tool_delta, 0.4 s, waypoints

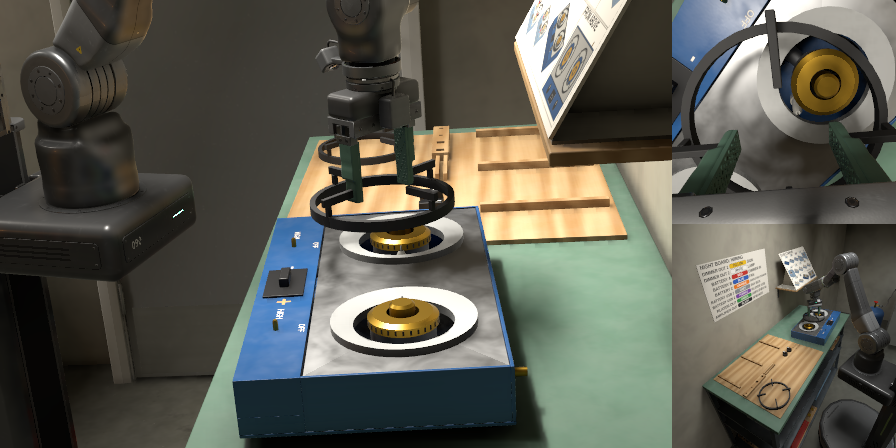R 19 422 1304, 0 100 0, 75 0 66, 74. Base. Camera 1416, -3 34 94, 100 8 0

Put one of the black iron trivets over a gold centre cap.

R420437504501500500536 B500500500
